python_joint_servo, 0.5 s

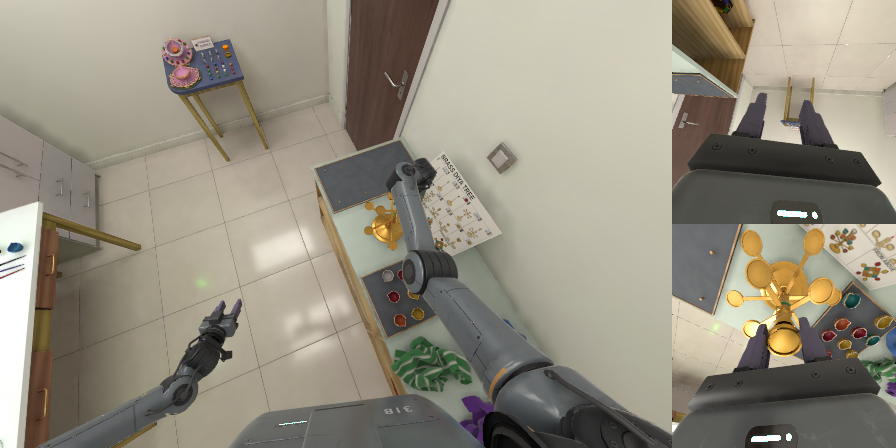R joints 39 -5 11 47 64 -78 142, 583 -306 288, 0 0 -100, -51 -86 0, 42. L joints -17 68 -63 110 38 -28 58, 273 361 240, 67 0 -74, 0 100 0, 47. Torso joints 771. Base. Head -6 69. Camera 216 -6 1078, 36 -4 -93, -10 -99 0
right.servo_j([0.678, -0.095, 0.189, 0.814, 1.115, -1.355, 2.482])
right.gripper.move(0.042)
left.servo_j([-0.292, 1.182, -1.096, 1.925, 0.662, -0.483, 1.014])
left.gripper.move(0.047)
torso.move(0.771)
base.move(0.000, 0.000, 0.000)
head.move(-0.101, 1.200)

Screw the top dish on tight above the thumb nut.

right.servo_j([0.689, -0.102, 0.207, 0.802, 1.134, -1.336, 2.547])
right.gripper.move(0.054)
head.move(-0.098, 1.200)
